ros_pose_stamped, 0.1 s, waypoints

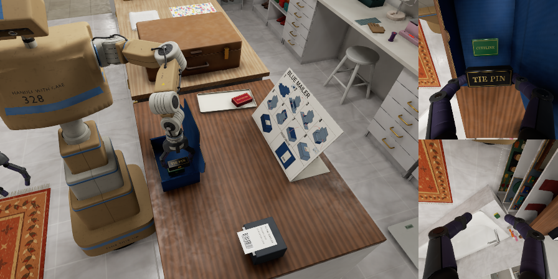R 372 -186 1016, 34 20 -92, -4 98 20, 61, tips 0 -39 146, 0 39 146. L 456 376 975, 0 0 -100, 8 100 0, 80, tips 0 51 146, 0 -46 147. Base. Camera 1122 221 1865, -61 26 -75, 39 92 1
right_pose: {position: {x: 0.3720, y: -0.1857, z: 1.0161}, orientation: {x: -0.001, y: 0.980, z: 0.100, w: 0.172}}
right_gripper: {position: 0.0608}
right_thumb: {thumb_x: 0.0000, thumb_y: -0.0388, thumb_z: 0.1461}
right_index: {index_x: 0.0000, index_y: 0.0386, index_z: 0.1463}
left_pose: {position: {x: 0.4565, y: 0.3761, z: 0.9745}, orientation: {x: 0.039, y: 0.999, z: -0.001, w: 0.001}}
left_gripper: {position: 0.0796}
left_thumb: {thumb_x: 0.0000, thumb_y: 0.0505, thumb_z: 0.1459}
left_index: {index_x: 0.0000, index_y: -0.0456, index_z: 0.1466}
base: {forward: 0.0000, left: 0.0000, turn_left: 0.000}

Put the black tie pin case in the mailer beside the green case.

right_pose: {position: {x: 0.3727, y: -0.1845, z: 1.0158}, orientation: {x: 0.000, y: 0.980, z: 0.099, w: 0.175}}
right_gripper: {position: 0.0617}
right_thumb: {thumb_x: 0.0000, thumb_y: -0.0386, thumb_z: 0.1461}
right_index: {index_x: 0.0000, index_y: 0.0387, index_z: 0.1462}
left_pose: {position: {x: 0.4548, y: 0.3765, z: 0.9188}, orientation: {x: 0.038, y: 0.999, z: -0.001, w: 0.001}}
left_gripper: {position: 0.0650}
left_thumb: {thumb_x: 0.0000, thumb_y: 0.0374, thumb_z: 0.1451}
left_index: {index_x: 0.0000, index_y: -0.0272, index_z: 0.1447}
base: {forward: -0.0001, left: 0.0003, turn_left: 0.000}
